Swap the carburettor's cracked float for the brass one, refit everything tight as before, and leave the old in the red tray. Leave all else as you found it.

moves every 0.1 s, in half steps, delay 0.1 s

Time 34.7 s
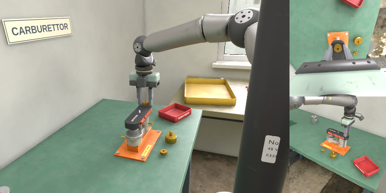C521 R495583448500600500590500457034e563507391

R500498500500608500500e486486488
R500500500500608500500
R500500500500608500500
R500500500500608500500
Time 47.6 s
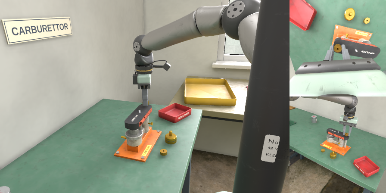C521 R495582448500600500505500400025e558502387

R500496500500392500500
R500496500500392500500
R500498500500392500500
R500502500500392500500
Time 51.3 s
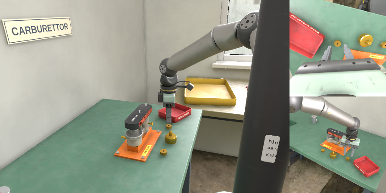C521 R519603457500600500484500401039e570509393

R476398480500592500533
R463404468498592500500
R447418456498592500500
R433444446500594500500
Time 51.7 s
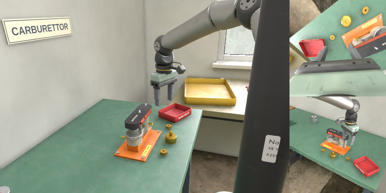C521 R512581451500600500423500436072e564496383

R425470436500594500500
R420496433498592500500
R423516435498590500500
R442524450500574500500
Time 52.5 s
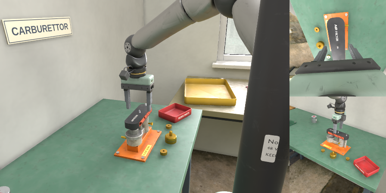C521 R488580431500600500406500535072e546488370

hold
R500514500
R500530500
R498534500
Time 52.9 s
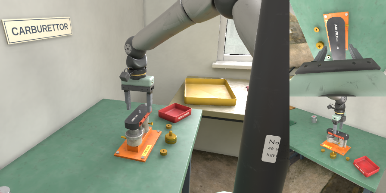C521 R489582431500600500406500535072e546488371

R500528500
R500520500
R500514500
hold
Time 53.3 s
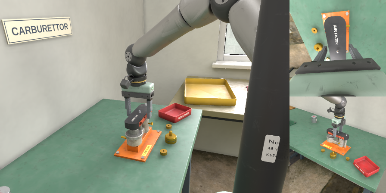C521 R488588431500600500406500535072e545490372

hold
R500500500500500500460
R500500500500500500460
R500500500500500500460
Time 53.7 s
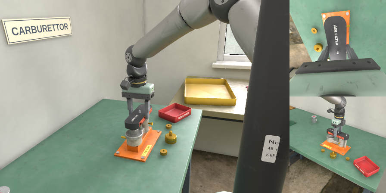C521 R488589431500600500406500535054e545491373

R500500500500500500490
R500500500500500500490
R500500500500500500490
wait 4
R500482500
R500462500
R500450500
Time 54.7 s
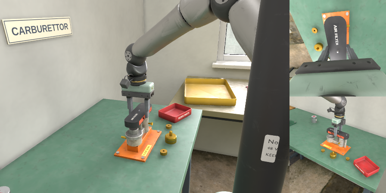C521 R488586431500600500406500535054e545490372

R496450501
R481458503
R460474504
R436502509
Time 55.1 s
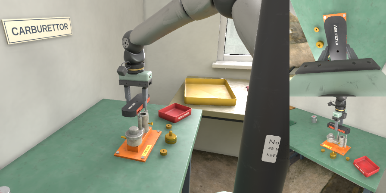C521 R485576432500600500406500535054e546488370

R419526511
R417546512
R423560512
R434574510
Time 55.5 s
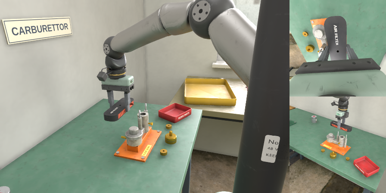C521 R468583434501600500406501535054e534499375

R445582507
R459588506
R470590505
R483580502
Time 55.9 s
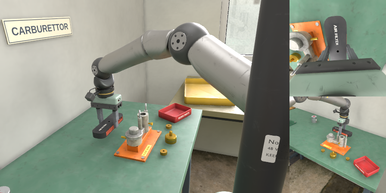C521 R457602436501600500406501535054e523514379

R494562500
R500542502
R500528500500500502518
R500512500
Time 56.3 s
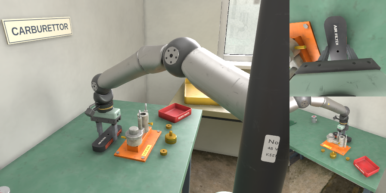C521 R455615436500600500406500535054e520523381

R500502500500500500500
hold
hold
hold
R502488500
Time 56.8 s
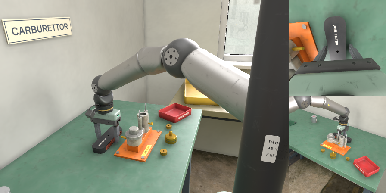C521 R455616436500600500406500535072e520524381

R500474500
R500464498500506500500
R502456499500514500500
R510444494500542500500
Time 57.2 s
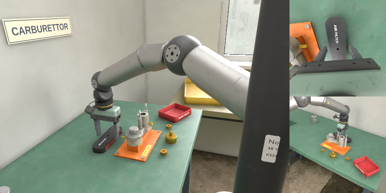C521 R455611436500600500407500537072e520521381

R517436488500570500500
R530438481500586500500e521438474
R539446475500592500476
R549456469498594500500
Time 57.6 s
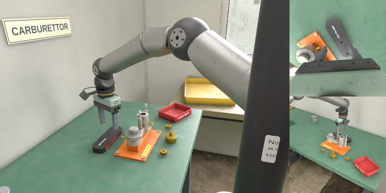C521 R459598433500600500434500575072e523510376

R552464464498594500500
R559476463500594500500
R559482461500596500500
R555490462498596500500
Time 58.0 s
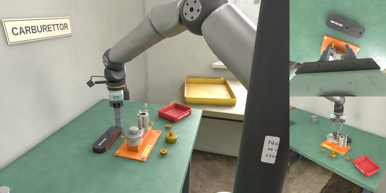C521 R471590426499600500501500600048e529494366

R549496469499592498500
R537500476499574498500e497476464
R523502483500552500500e485486467
R510502492500528500500e487494478
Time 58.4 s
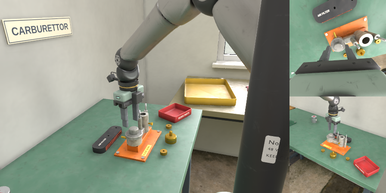C521 R482588418500600500563500578048e531486356

hold
hold
R501516502e488508499
R502530500e478514497
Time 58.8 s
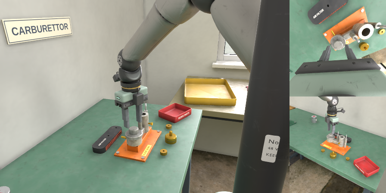C521 R483589417500600500572500569048e529485354

R498530500e480512499
R500524500e484510500
R500518500e486508499
R498512500e489506495
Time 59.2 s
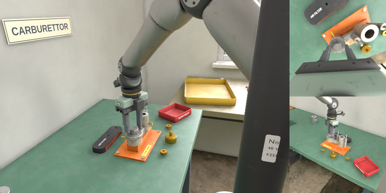C521 R483595418500600500572500569048e525488353

hold
R500502500
hold
R500500500500500500460
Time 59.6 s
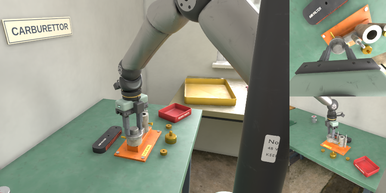C521 R483596418500600500572500570048e523489353

R500500500500500500460
R500500500500500500466
hold
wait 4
R500500500500456500500
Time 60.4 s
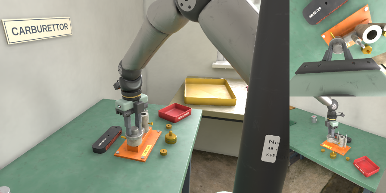C521 R483596418500600500572500570034e523489353

R500500500500412500500
R500500500500396500500
R500500500500394500500
R500500500500396500500
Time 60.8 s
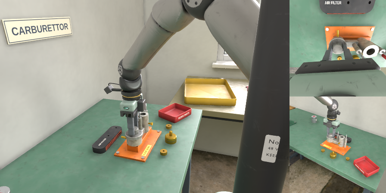C521 R483596418500600500517500599034e527488356

R500500500500396500500
R500500500500396500500
R500500500500398500500
R500500500500398500500
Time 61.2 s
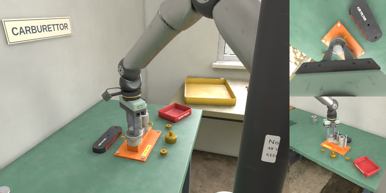C521 R483596418500600500441500581034e532487360

R500500500500396502500
R500500500500396502500
R500500500500396502500
R500500502500398500500
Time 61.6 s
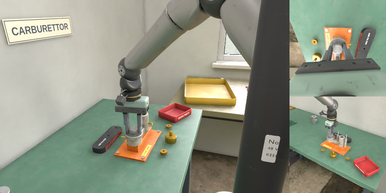C521 R483596417500600500401500513034e537488365

R500500502500398500500
R500500502500396502500
R500500502500396502500
R500500500500398502500
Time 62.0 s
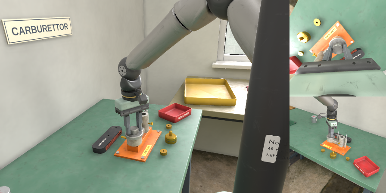C521 R483596417500600500421500438034e542489369

R500500500500398502500
R498500500500396500500
R498500500500396500500
R498500500500396500500
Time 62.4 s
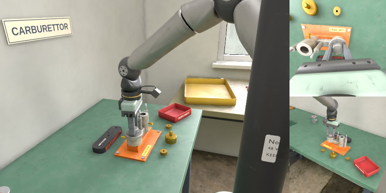C521 R484596418500600500489500401034e548491374

R500500500500396500500e530520530
R498500500500398500500
R498500500500396500500
R498500500500396500500
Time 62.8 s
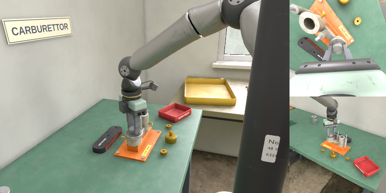C521 R483596418500600500564500423034e554494380

R498500500500398500500
R500500500500398500500
R500500500500396500500
R500500498500396500500
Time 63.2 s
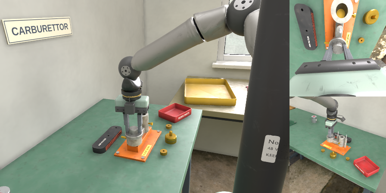C521 R483596418500600500600500492034e559499385

R500500498500396500500
R500500498500396500500
R500500498500404500500
R500500500500442500500
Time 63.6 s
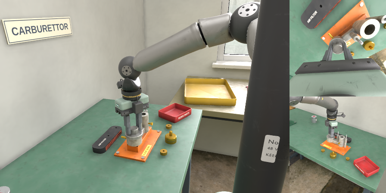C521 R483596418500600500576500565034e563504389

R500500500500480500500
hold
hold
R500500500500500500510
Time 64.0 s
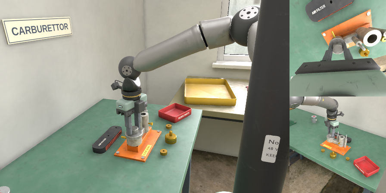C521 R483596418500600500563500578034e564506391

R500500500500500500509
hold
hold
R500500498500508500500
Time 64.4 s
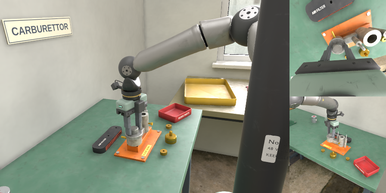C521 R483596418500600500563500578043e564506391

R500502498500546500500
R500500500500584500500e487482486
R500498502500600500500
R500500500500604500500
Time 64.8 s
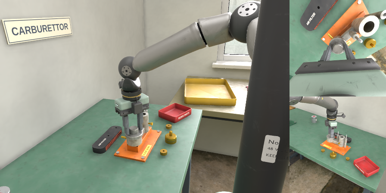C521 R483596418500600500590500543043e563504389

R498500500500604500500
R500500500500602500500
R502500500500602500500
R500498500500604500500
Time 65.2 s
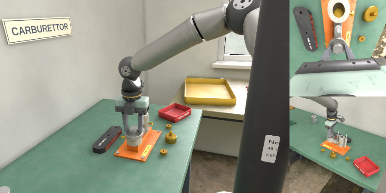C521 R483596418500600500594501466043e558498384

R500500500498604500500
R500500500498604500500
R500500500500604500500
R500500500500602500500
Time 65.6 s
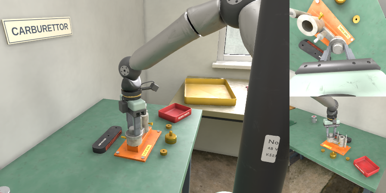C521 R483596418500600500540500409043e553494379

R500500500500602500500
R500500500500604500500e480490483
R500498500500604500500
R500500500498602500500
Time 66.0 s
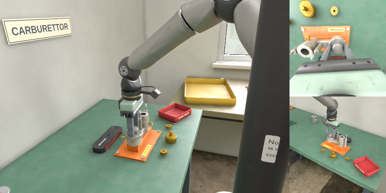C521 R483596418499600500462500407043e548491374

R498500500498602500500
R500500500500604500500
R500500500500604500500
R500500500500602500500
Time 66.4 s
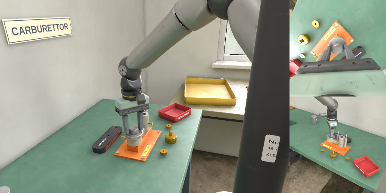C521 R483596418499600500407499462043e543489369

R500500500500602500500
R500500498500604500500
R500500500500604500500
R500500500498602500500
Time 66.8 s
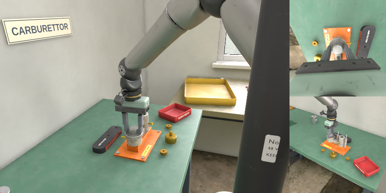C521 R483596417499600500408499540043e537487364

R500500500498602500500
R500500500500604498500
R500500500500604498500
R500500500500602500500
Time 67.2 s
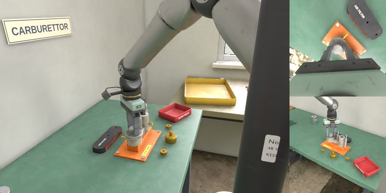C521 R483596418500600500465500594043e532487360

R502500500500602500500
R500500500500604500500
R500500500500604500500
R500500500500596500500
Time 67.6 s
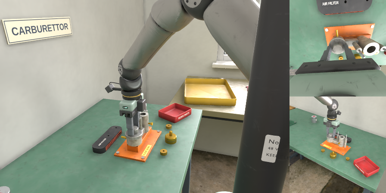C521 R483596418500600500543501590043e526488355

R500500500500558500500
hold
R502500500500502498500
R500500500500500500460
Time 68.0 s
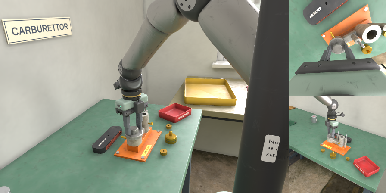C521 R483596418500600500572501569043e523488353

R498500500500500500460
R500500500500500500460
R500500500500500500490
R500500500500492500490
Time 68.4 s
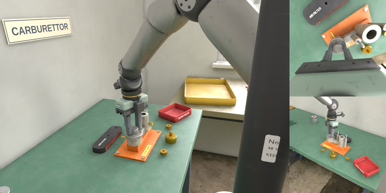C521 R483596418500600500572501569034e523488353

R500500500500454500490
R500500500500416500500
R500500500500400500500
R500500500502398500500
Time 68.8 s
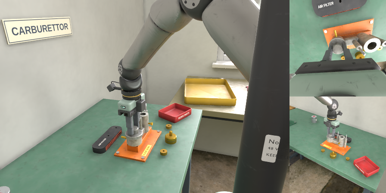C521 R483596418500600500536500593034e525488354

R500500500502396500500
R500500500500396500500
R500500500500396500500
R500500500500398500500
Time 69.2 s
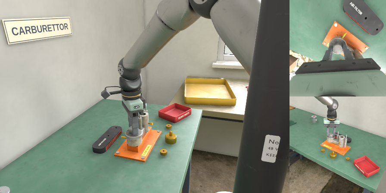C521 R483596418500600500458501591034e530487359

R500500500500398502500
R500500500500396502500
R500500500500396502500
R500500500500396502500
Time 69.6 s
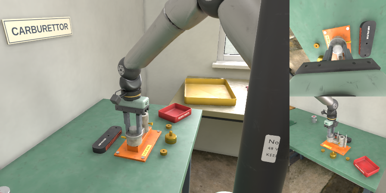C521 R483596417500600500406500533034e536487363

R500500500500396502500
R500500500500398502500
R500500500500398502500
R500500500500396502500
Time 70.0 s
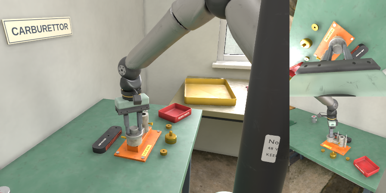C521 R483596417500600500411500455034e541488367

R500500500500396502500
R500500500500396502500
R500500500500398500500
R500498500500398500500
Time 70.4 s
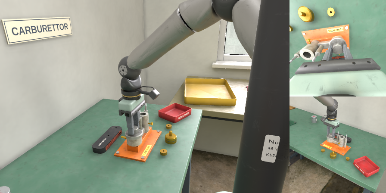C521 R483596418500600500470500405034e546490372

R500498500500396500500
R500498500500396500500
R498498500498396500500
R498498500498398500500
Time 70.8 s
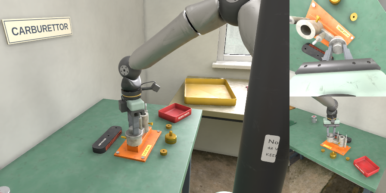C521 R483596418500600500547500412034e552492377

R500496500500398500500
R500496500500396500500
R500496500500396500500
R500496500500396500500
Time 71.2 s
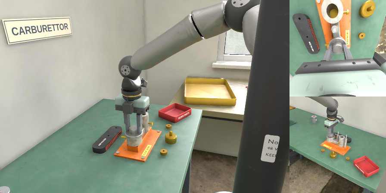C521 R483595418500600500596500472034e557496382

R500496500500396500500
R500496500500396500500
R500496500500396500500e521528524
R500496500500404500500
